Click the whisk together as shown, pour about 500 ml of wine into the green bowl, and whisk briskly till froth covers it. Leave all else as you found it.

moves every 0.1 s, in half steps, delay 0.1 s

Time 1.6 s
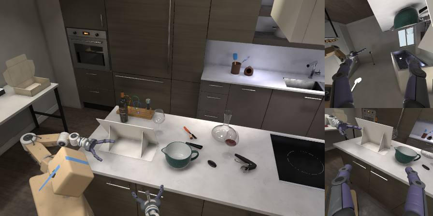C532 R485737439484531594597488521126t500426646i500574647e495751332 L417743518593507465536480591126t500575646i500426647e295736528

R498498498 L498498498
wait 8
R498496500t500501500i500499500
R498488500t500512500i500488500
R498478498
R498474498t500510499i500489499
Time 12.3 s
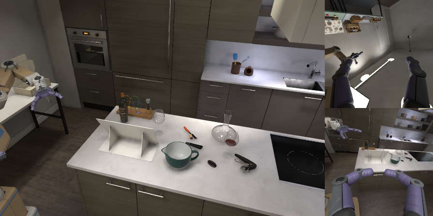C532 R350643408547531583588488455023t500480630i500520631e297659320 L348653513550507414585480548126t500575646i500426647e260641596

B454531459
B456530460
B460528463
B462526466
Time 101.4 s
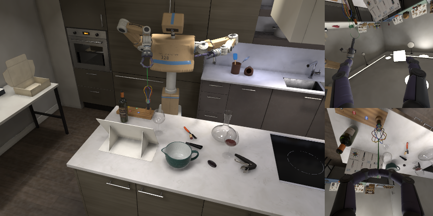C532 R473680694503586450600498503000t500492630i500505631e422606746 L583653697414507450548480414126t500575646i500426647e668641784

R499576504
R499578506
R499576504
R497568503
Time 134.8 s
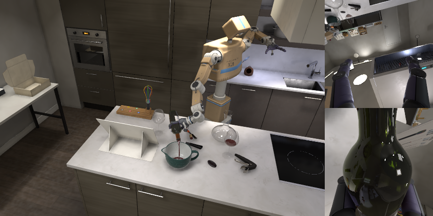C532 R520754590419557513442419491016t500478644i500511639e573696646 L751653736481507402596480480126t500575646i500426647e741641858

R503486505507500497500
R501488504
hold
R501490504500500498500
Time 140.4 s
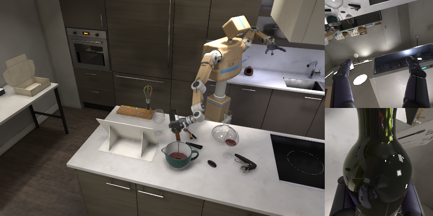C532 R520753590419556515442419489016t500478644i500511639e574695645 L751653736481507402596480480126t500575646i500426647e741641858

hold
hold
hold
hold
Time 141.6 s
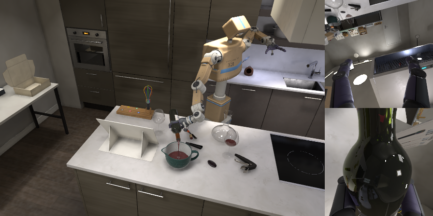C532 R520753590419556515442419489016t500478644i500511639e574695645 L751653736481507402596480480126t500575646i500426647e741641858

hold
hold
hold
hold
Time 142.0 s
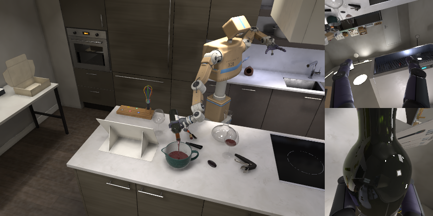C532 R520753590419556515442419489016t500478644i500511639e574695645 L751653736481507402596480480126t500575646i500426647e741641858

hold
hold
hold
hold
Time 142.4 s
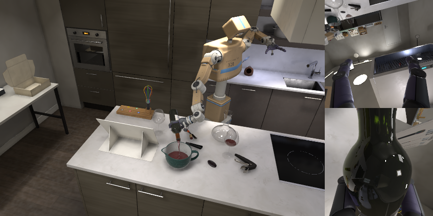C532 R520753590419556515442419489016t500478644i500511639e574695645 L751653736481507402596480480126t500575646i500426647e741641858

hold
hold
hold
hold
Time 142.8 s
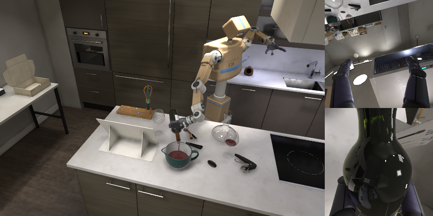C532 R520753590419556515442419489016t500478644i500511639e574695645 L751653736481507402596480480126t500575646i500426647e741641858

R501494504
R501500504496500499500
R502506502490500500500
R502518500484500500500
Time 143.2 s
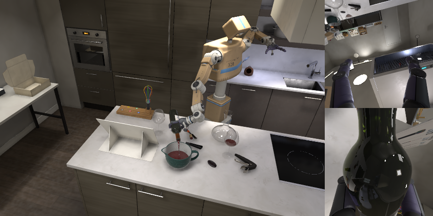C532 R520754590419556514442419491016t500478644i500511639e574695645 L751653736481507402596480480126t500575646i500426647e741641858

R502526498477500501500
R503528497471500502500
R501516494469502503500
R500500492468502505500
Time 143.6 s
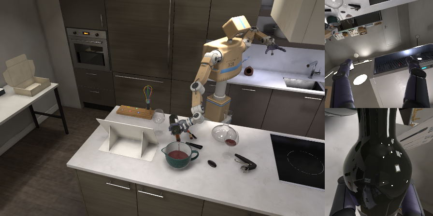C532 R520761589417556503444418507016t500478644i500511639e573699649 L751653736481507402596480480126t500575646i500426647e741641858

R501482488467502509500
R501472486467504511500
R499466485467504511500
R498464489467504511500
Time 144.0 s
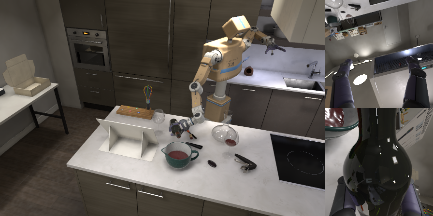C532 R520758585414549492451419531016t500478644i500511639e571701652 L751653736481507402596480480126t500575646i500426647e741641858

R499464496467506511500e485494505
R500464502469506509500e483492504
R499462506470506507500e478490507
R501458504473498502500e464488514
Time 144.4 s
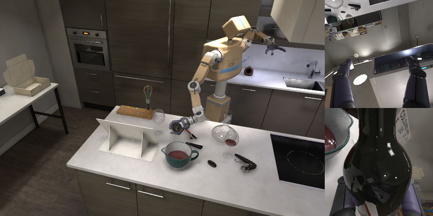C532 R520751583409539484459426553016t500478644i500511639e567700654 L751653736481507402596480480126t500575646i500426647e741641858

R505452497477490495500e454482522
R509446490482480490500e448478531
R510444484485474486500e446480539
R510442482487472485500e453488543
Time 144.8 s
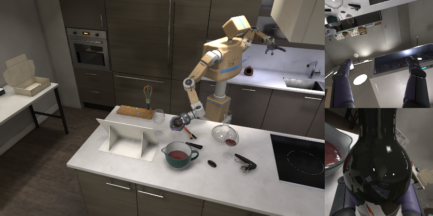C532 R521741581414539468450438561016t500478644i500511639e558697659 L751653736481507402596480480126t500575646i500426647e741640858

R512440482485470484500e462498549
R510440482485470486500e474510551
R510442482485470486500e486524552
R508440481485470486500e500536553
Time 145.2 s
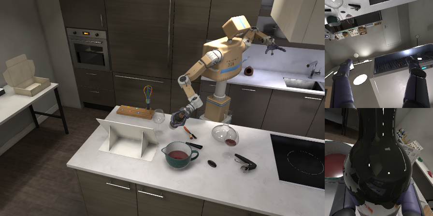C532 R524730576428542445431452554016t500478644i500511639e549696670 L751653736481507402596480480126t500575646i500426647e741641858

R508438481485470486500e513544550
R508440481483470486500e526548541
R510442482483470484500
R510442482485468484500
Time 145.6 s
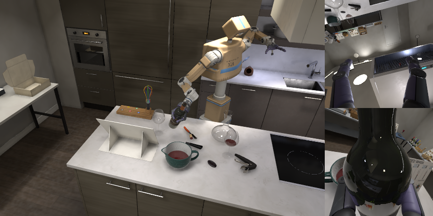C532 R526718570446540426416466543016t500478644i500511639e551704680 L751653736481507402596480480126t500575646i500426647e741641858

R510444482485468484500e517516498
R510444482485470484500
R511442480485468484500
R511444478485468484500e488480479
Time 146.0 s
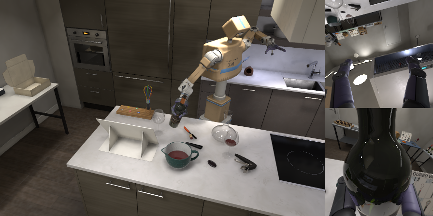C532 R528707565469534411405480526016t500478644i500511639e555709680 L751653736481507402596480480126t500575646i500426647e741641858

R513442478486468482500e480470479
R513440478486468482500e479466475
R511444478485470484500e480462473
R511444478485470484500
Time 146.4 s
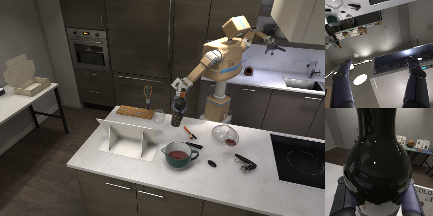C532 R531696560494524403400493505016t500478644i500511639e553704675 L751653736481507402596480480126t500575646i500426647e741641858

R510448482489472487500
R507458487490480490500
R504470493494486492500
R502482498
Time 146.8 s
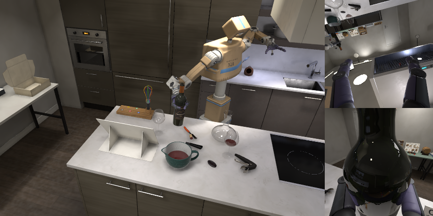C532 R533687556512514402401502488016t500478644i500511639e549696670 L751653736481507402596480480126t500575646i500426647e741641858

hold
R501494504502500502500
hold
hold
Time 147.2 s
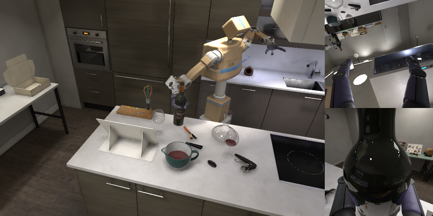C532 R534686555515513402401502486016t500478644i500511639e549695669 L751653736481507402596480480126t500575646i500426647e741641858

hold
hold
hold
hold
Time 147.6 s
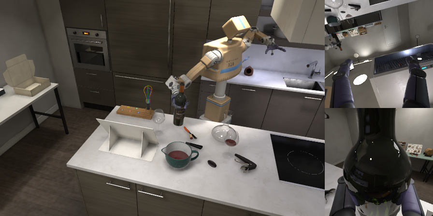C532 R533686555515513402401502486016t500478644i500511639e549695669 L751653736481507402596480480126t500575646i500426647e741641858

hold
hold
hold
hold
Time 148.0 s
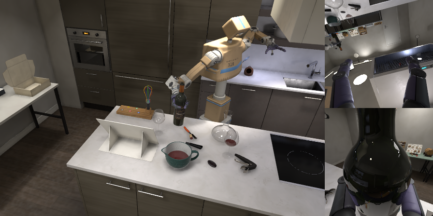C532 R533686555514513402401502486016t500478644i500511639e549695669 L751653736481507402596480480126t500575646i500426647e741641858

hold
hold
hold
hold
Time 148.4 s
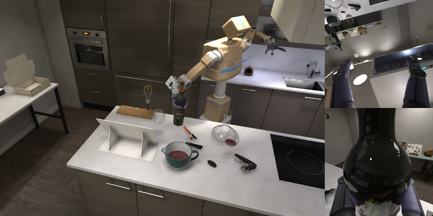C532 R533686555514513402401502486016t500478644i500511639e549695669 L751653736481507402596480480126t500575646i500426647e741641858

hold
hold
hold
hold
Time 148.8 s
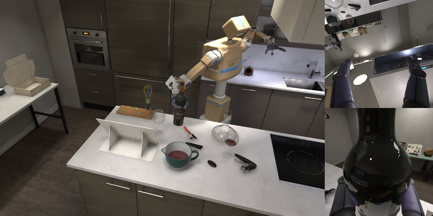C532 R533686555514513402401502486016t500478644i500511639e549695669 L751653736481507402596480480126t500575646i500426647e741641858

B499499499
B495496492
B489491480
R495494505502500500500 B482486468
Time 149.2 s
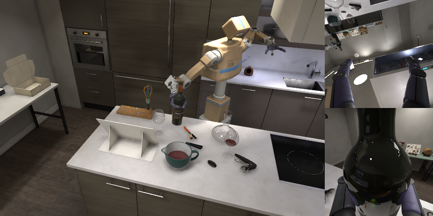C532 R529686557513513402401502487016t500478644i500511639e547695670 L749653735479507403596480478126t500575646i500426647e741641857

B474481457
B468476448
B464473440
B460471433
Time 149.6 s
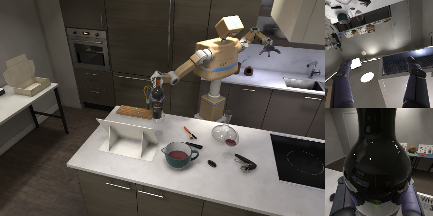C532 R488686579499513401400502501016t500478644i500511639e525694685 L731653724466507406592480465126t500575646i500426647e740640848

B459470432
B457469430
B459470432
B461472436
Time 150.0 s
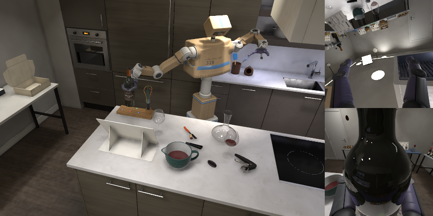C532 R435686619479514403402502521016t500478644i500511639e493694716 L702653713447507415583480447126t500575646i500426647e736641832

B466475443
B471478451
B478483463
B485488474
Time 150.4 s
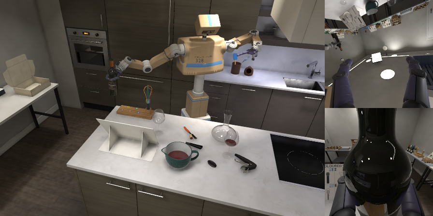C532 R399686660464513408407502537016t500478644i500511639e470695747 L677653709435507425573480435126t500575646i500426647e731641819

B492494487
hold
hold
hold
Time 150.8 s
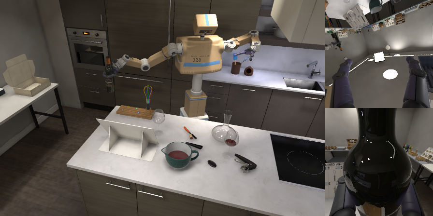C532 R393686669461513409408502540016t500478644i500511639e465695757 L673653708432507427571480432126t500575646i500426647e729641816

hold
hold
hold
hold
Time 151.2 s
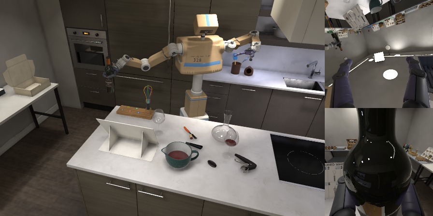C532 R392686668461514409408502540016t500478644i500511639e465694757 L672653708432507427571480432126t500575646i500426647e729641816

hold
R513498499 L503498503
R524508493500500502500
R538522488497500503500
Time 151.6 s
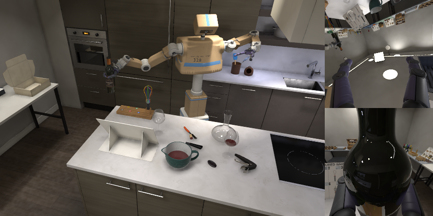C532 R394686667461513409408501540016t500478644i500511639e466695757 L673653708432507427571480432126t500575646i500426647e729641816

R551534483497500503500
R551546483
R547558484
R538564488
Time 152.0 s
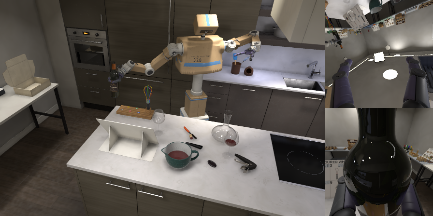C532 R404696663460511409409500540016t500478644i500511639e473706756 L673653708432507427571480432126t500575646i500426647e729641816

R535570490500498500500
R531570491
R528566492
R524566495
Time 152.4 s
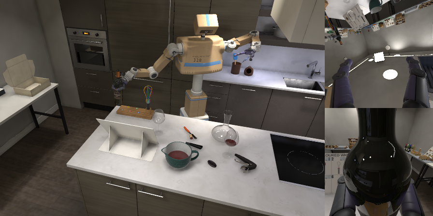C532 R410712660460510409408500540016t500478644i500511639e482714756 L672653708432507427571480432126t500575646i500426647e729641816

R515560497
R513560499
R510558500
R513560499
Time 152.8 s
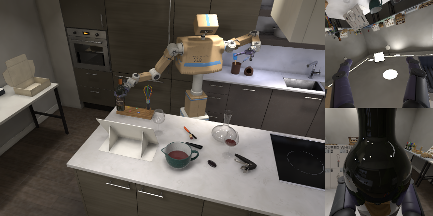C532 R413727659461510409408500540016t500478644i500511639e487717755 L673653708432507427571480432126t500575646i500426647e729641816

R511558498
R512562501
R510558500
R510558500
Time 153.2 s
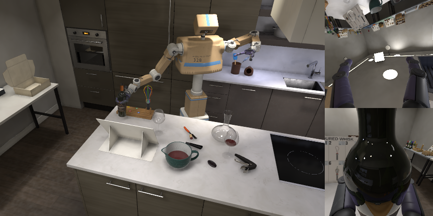C532 R415741658460510409408500540016t500478644i500511639e488718752 L673653708432507427571480432126t500575646i500426647e729641816

R508550500
R506538501
R506522501
hold
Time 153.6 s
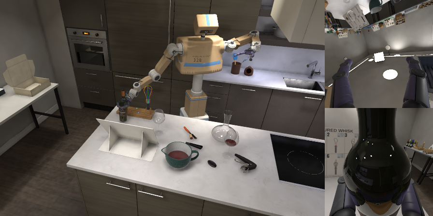C532 R417752658460509409408500540016t500478644i500511639e487717748 L672653708432507427571480432126t500575646i500426647e729641816

R502498502
hold
R502494502
hold
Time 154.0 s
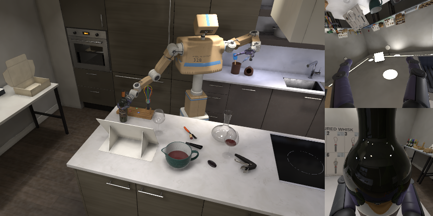C532 R417753658460510409408500540016t500478644i500511639e487717748 L673653708432507427571480432126t500575646i500426647e729641816

hold
hold
hold
hold
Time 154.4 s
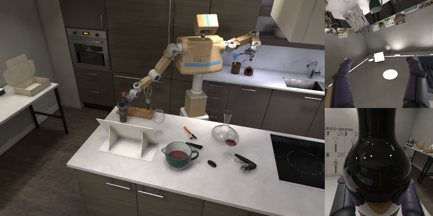C532 R417753658460510409408500540016t500478644i500511639e487717748 L673653708432507427571480432126t500575646i500426647e729641816

R500496502
hold
hold
hold
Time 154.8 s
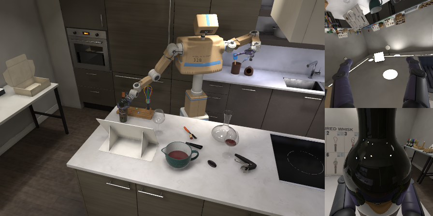C532 R417753658460510409408500540016t500478644i500511639e486717748 L672653708432507427571480432126t500575646i500426647e729641816

hold
R501498504
R499502504
R500502502502502500500
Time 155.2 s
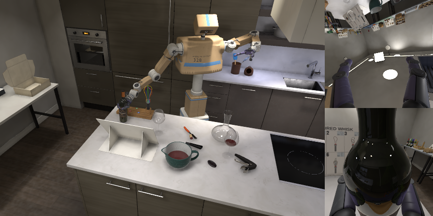C532 R417753658460510409408500540016t500478644i500511639e486717748 L673653708432507427571480432126t500575646i500426647e729641816

R500504502
R502506502
R503494503
hold
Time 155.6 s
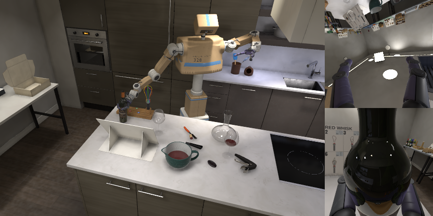C532 R416754658460510409409500541016t500478644i500511639e486716746 L673653708432507427571480432126t500575646i500426647e729641816

hold
hold
hold
hold
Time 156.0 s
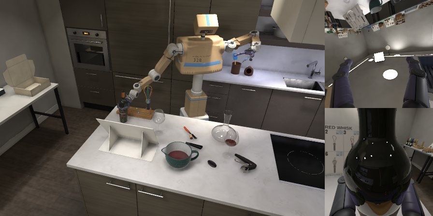C532 R417754658460511409409500541016t500478644i500511639e487717747 L673653708432507427571480432126t500575646i500426647e729641816

R500496502498500502500t500524490i500477489
Rt500507498i500493498
R502496502t500499500i500501500
Rt500497500i500502500
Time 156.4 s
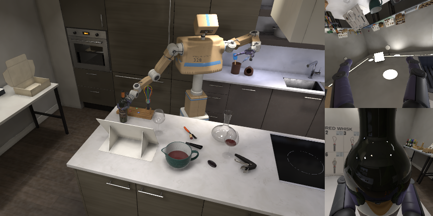C532 R417754658460509409409500541019t500476644i500512640e486716747 L673653708432507427571480432126t500575646i500426647e729641816

Rt500496500i500505501
Rt500482501i500524505
Rt500466500i500545505
R501498504t500468500i500551501
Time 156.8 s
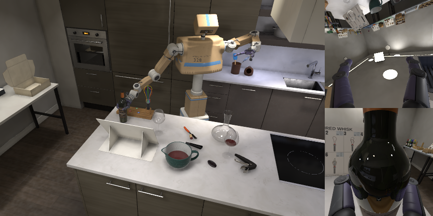C532 R417754658460509409409500541047t500463645i500527644e486716747 L673653708432507427571480432126t500575646i500426647e729641816

Rt500485500i500540497
Rt500499501i500509500
Rt500503501i500492502
hold
